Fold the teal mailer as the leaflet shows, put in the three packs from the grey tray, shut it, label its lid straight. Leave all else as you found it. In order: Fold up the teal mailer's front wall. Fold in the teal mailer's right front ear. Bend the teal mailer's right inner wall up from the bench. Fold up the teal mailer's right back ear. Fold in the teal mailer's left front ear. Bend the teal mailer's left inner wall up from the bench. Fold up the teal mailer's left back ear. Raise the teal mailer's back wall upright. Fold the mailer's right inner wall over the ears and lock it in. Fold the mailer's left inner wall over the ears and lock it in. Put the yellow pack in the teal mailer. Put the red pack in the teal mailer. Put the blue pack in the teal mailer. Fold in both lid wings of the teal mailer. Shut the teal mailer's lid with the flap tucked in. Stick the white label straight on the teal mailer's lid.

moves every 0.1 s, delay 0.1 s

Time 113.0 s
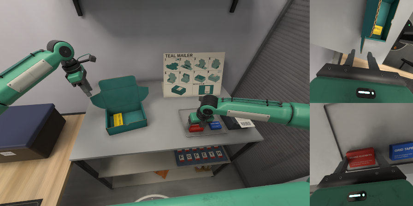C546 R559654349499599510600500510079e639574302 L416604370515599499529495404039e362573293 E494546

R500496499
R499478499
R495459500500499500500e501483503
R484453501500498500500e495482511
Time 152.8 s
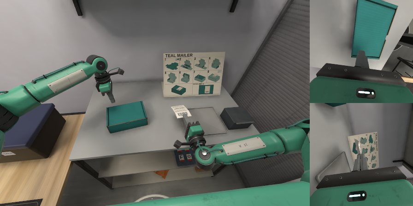C546 R535625349482506598499400505000e634590301 L441622372512599489525486404000e376573306 E494546

R446499513e453518533
R447499513500498501500e453515529
R449498512e455512526
R450498512500498500500e455511522
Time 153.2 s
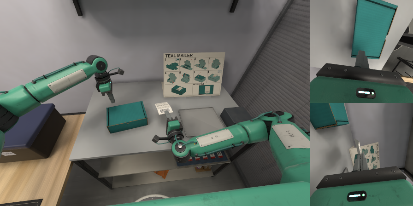C546 R512625355480505598499400505000e614598315 L441622372512599489525486404000e376573306 E494546

R450498511e455510519
R452499508500498500500e456508516
R453500504500498500500e456508513
R455500499500498500500e458509509
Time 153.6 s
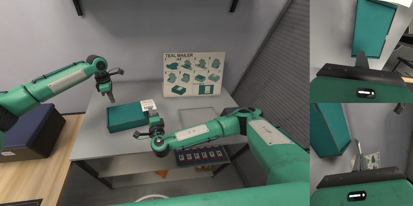C546 R491624360478505597498400505000e595603324 L441621372512599489525486404000e376573306 E494546

R457501494e459509506
R459501491500498500500e461509504
R461500491500498500500e464508502
R471500492e473506500
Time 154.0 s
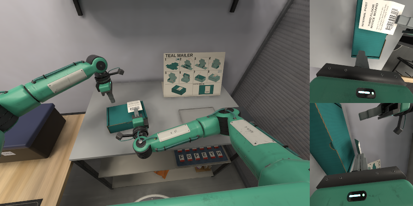C546 R472625358476505597498400505000e577606327 L441621372512599489525486404000e376573306 E494546

R487500496e487502500
R498500498
hold
hold
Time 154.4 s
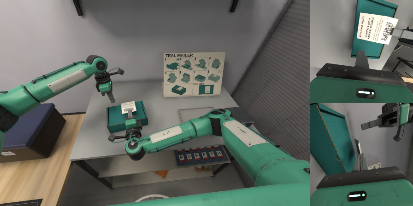C546 R467625356475505597498400505000e569608327 L441622372512599489525486404000e376573306 E494546

hold
hold
R503499499
hold
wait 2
